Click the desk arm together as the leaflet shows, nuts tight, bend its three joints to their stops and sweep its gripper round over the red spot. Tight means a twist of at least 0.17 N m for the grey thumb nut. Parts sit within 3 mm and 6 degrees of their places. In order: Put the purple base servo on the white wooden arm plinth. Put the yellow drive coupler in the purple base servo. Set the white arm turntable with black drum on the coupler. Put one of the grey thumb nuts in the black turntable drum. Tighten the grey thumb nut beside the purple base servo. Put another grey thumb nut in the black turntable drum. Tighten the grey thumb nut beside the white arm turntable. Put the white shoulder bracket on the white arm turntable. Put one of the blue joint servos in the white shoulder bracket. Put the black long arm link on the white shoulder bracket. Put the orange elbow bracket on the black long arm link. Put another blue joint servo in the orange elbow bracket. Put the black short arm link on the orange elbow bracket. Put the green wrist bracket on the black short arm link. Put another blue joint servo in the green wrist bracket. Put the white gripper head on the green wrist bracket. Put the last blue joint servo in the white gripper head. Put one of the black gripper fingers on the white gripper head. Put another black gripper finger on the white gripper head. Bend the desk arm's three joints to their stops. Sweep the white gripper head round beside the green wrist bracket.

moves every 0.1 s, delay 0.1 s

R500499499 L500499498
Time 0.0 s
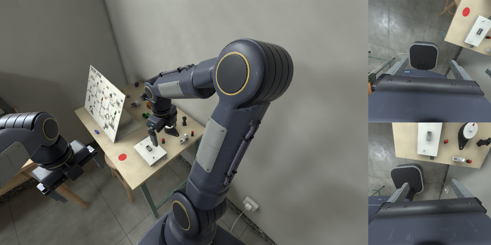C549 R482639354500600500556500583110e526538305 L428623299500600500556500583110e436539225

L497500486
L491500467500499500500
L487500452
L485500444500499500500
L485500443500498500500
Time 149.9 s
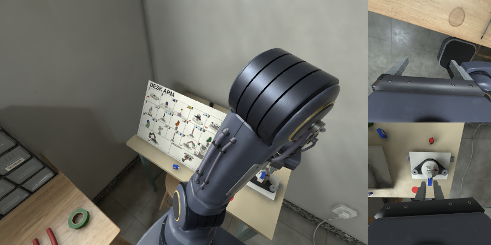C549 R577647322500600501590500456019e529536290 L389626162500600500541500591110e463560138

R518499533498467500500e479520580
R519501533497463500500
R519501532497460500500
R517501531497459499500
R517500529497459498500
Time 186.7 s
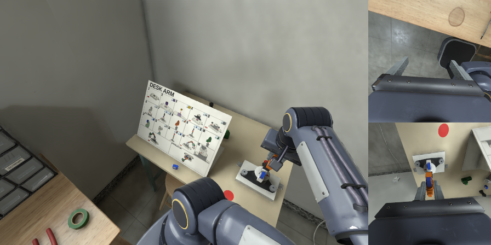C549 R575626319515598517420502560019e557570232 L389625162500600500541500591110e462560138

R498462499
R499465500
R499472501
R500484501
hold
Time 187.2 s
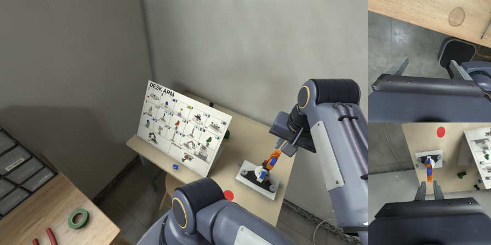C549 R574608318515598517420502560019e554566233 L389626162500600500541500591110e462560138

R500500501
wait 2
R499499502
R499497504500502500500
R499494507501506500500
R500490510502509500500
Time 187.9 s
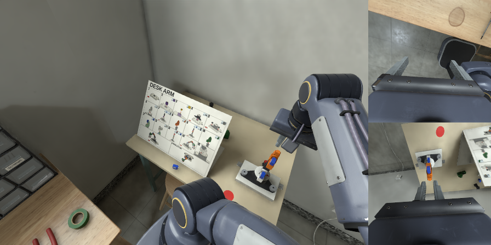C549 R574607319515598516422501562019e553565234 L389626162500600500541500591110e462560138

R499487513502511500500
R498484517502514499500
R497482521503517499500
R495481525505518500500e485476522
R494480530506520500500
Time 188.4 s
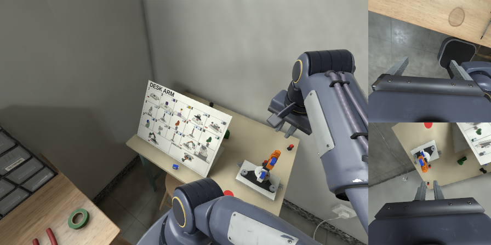C549 R573599328520597517440498580019e549556241 L389626162500600500541500591110e462560138

R492480535506522501500
R491481539507524501500
R489484543507525501500e480477539
R486487548508526502500e478478544
R484491552509526503500e480481546
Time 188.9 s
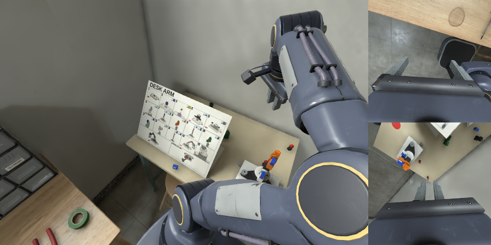C549 R568589348526595518480487597019e540543258 L389626162500600500541500591110e462560138

R483496554509527504500e481485549
R482502557509527505500e482490552
R482508559510527506500e483495554
R481514559510528507500e485500554
R481521558509528508500e487504555
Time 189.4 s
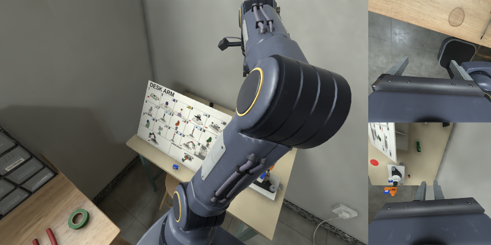C549 R559590378528594520531471591019e530536286 L389626161500600500541500591110e463560138

R481527557509527509500
R482532555508527510500
R483536550507527511500
R485540547507527511500e497521547
R487542543506526511500e501524543
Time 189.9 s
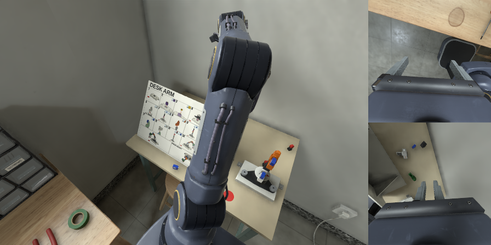C549 R549607407521596521576471558019e524542316 L389626161500600500541500591110e463560138

R489543537505525511500e501525539
R489542533504524511500e501525535
R491541528504523511500e503525531
R494538523503520510500e503523526
R494534519502518509500e503522522
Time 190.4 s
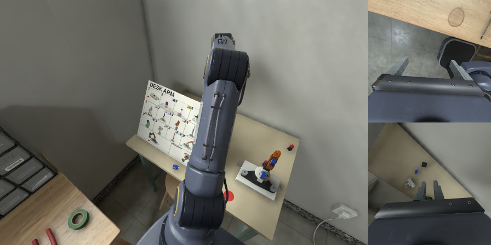C549 R544630426511597520598486515019e525556337 L389625161500600500541500591110e463560137

R495531516502516508500e504520519
R497527513501514506500e504519515
R498520509501511505500
R498516506501508504500
R499509503501505503500
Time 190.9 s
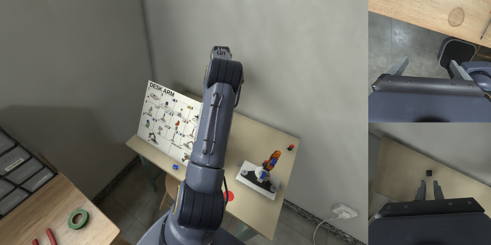C549 R541645433504598520599498489019e527566347 L389625161500600500541500591110e463560137

R500504501500503501500
hold
hold
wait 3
R501499498
hold
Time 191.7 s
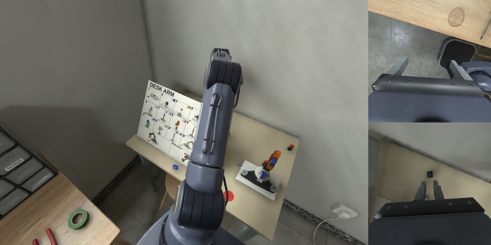C549 R541647434503598520599500485019e527568348 L389625161500600500541500591110e463560137

R500498498
R500499499
hold
R500502499500500500527
R500516498
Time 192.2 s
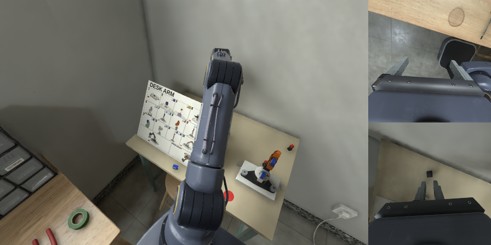C549 R541647434503598520599500485019e527568348 L389625161500600500541500591110e463560138

R500534497
R500540499
R500536502501500501500
R500522502
hold
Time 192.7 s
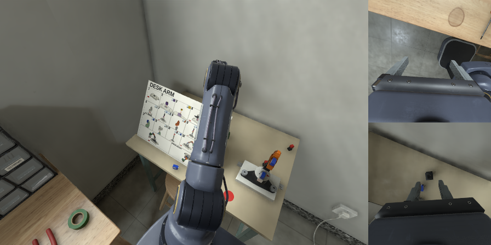C549 R541662434503598520599500485046e528573351 L389625161500600500541500591110e463560137

hold
hold
R500510502500499499500
R500521504
R501527505
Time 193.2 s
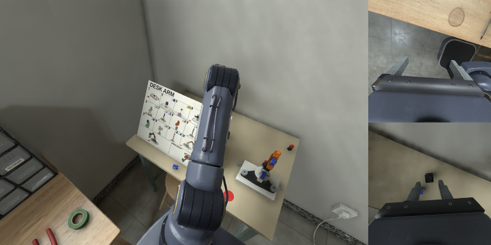C549 R541668435503598521599500486046e528575353 L389626161500600500541500591110e463560138

R502525506500500500500
R501522505
R500517503
R500509501
hold
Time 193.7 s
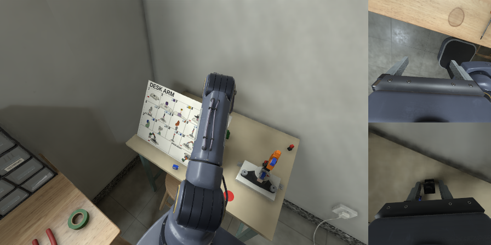C549 R542680437503598520599500486046e528584357 L389625161500600500541500591110e463560137

hold
R500498499500500500460
R500499499500500500460
R500499500500500500460
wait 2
R500499499500500500467
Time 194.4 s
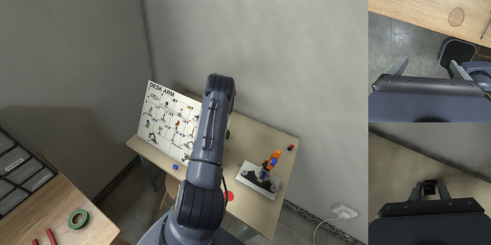C549 R542680437503598520599500486034e528585358 L389625161500600500541500591110e463560137

hold
hold
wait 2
R502482495
R505465489
R509457477500502500500
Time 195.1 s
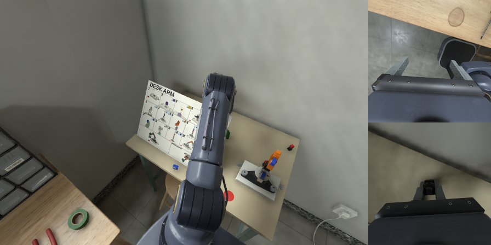C549 R542677436503598520599500486023e528583356 L389625161500600500541500591110e463560137

R513461466500504500500
R517461460500506500500
R517464458499506500500
R518465456499507500500
R518468456499507501500
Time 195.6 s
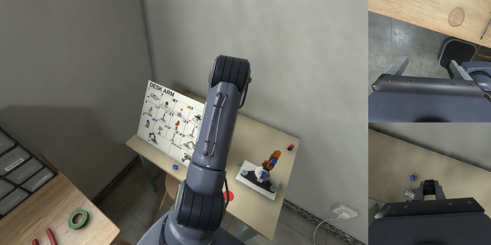C549 R549656420505598521598500479023e529561341 L389625161500600500541500591110e463560138

R518469455500507501500
R519470454500508500500
R519472453499509500500
R520474452499509500500
R519475453499508500500
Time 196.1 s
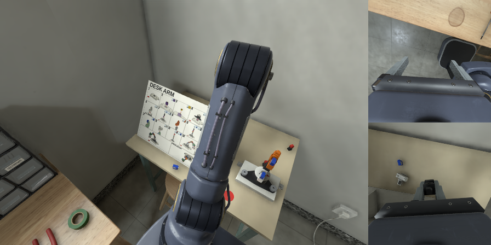C549 R559640395507598520594500465023e529545320 L389626161500600500541500591110e463560138

R520475453499508500500
R520475453499508500500
R520475452500508500500
R519475453500507500500
R519475453499507500500
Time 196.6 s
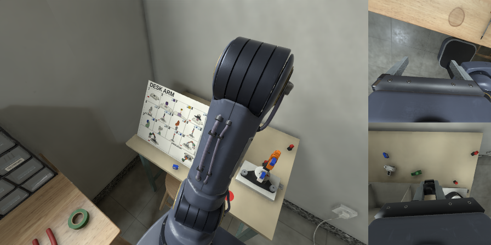C549 R569627370510598519587500451023e524537300 L389626161500600500541500591110e463560138

R519475454499507500500e484495475
R520476453499506500500
R519479455499505500500
R516484461500504500500
R511497474
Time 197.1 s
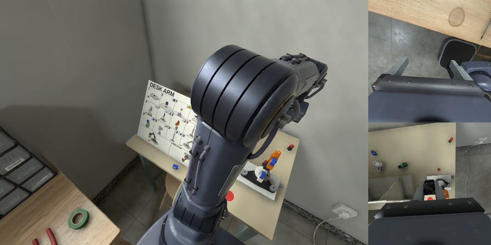C549 R580614344512598517581500441023e516534286 L389626161500600500541500591110e463560138

R507507484499501500500
R503508494
hold
hold
R500500501
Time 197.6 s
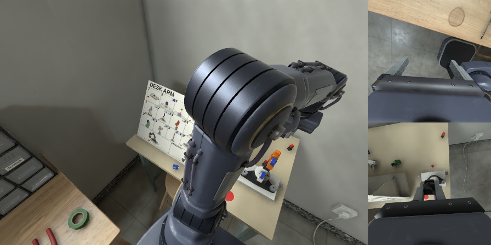C549 R583614336512598516580500440023e515534284 L389625161500600500541500591110e463560138

hold
hold
R500501501
R500501502
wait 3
R497502490
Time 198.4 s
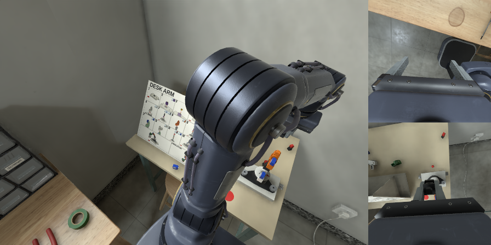C549 R583615337512598516580500440023e515534284 L389625161500600500541500591110e463560138

R495504479
R494505474
R494506476
R496511483
R498514490500501500500
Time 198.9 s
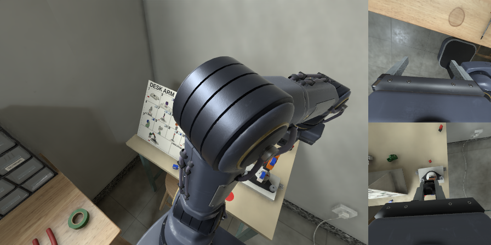C549 R580617327512598516580500440023e511534278 L389626162500600500541500591110e463560138

R499512496
R499507500
R500504501
R500504500
R500504500
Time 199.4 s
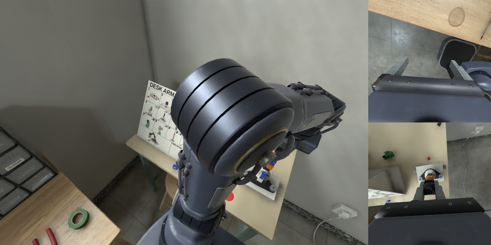C549 R580622325513598516579500439023e511534278 L389626161500600500541500591110e463560138

R500503501
hold
R500500500
hold
hold
R500503500
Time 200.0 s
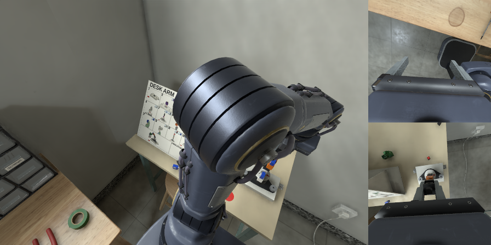C549 R580623325512598516579500439023e512534278 L389625161500600500541500591110e463560138

R499507500
R499509501
R499508500
R499508500
hold
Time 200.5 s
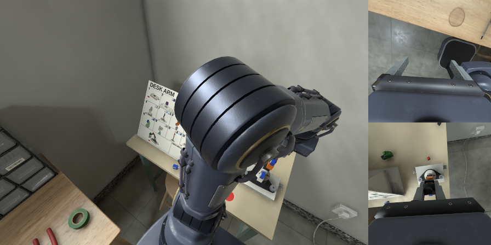C549 R580625325513598517579500439023e512534279 L389626162500600500541500591110e463560138

hold
R499505500
R499502500
R499500500
R499498500
R499497500
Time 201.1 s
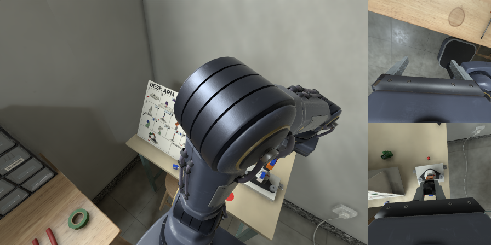C549 R580625325513598516579500439023e512533278 L389625161500600500541500591110e462560138

hold
hold
R499497500500500500510
R500497500500500500508
Re498499503
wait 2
R499500500
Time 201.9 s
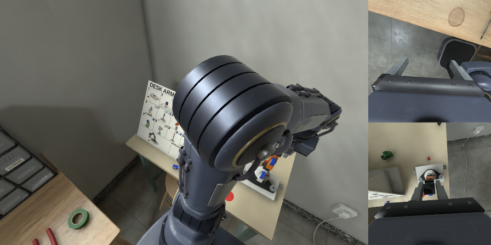C549 R580624325513598517579500439031e511533279 L389626161500600500541500591110e463560138

hold
hold
hold
R498481497
R497464497
R506468508499504501500
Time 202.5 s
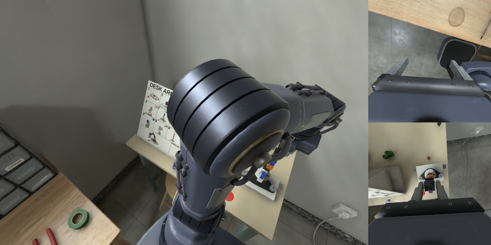C549 R579619324513598516579500439031e510534277 L389626161500600500541500591110e462560138

R517486524497509503500
R518509537496515504500
R512526543496520505515
R498535542495523506500
R487537542495526507500
